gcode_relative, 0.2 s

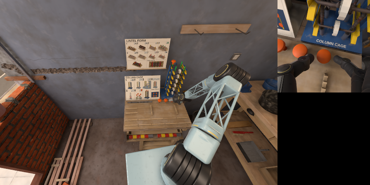R 751 -337 70, 57 4 -82, 6 -100 0, 52, tips 0 -38 176, 30 125 157, 0 37 178, -30 124 157. Base. Camera 18 190 1079, 67 -11 -74, -16 -99 0

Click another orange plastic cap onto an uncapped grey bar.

G91 G1 X5.9 Y-1.1 Z-10.4 A-0.4 B0.1 C0.1 S51.9
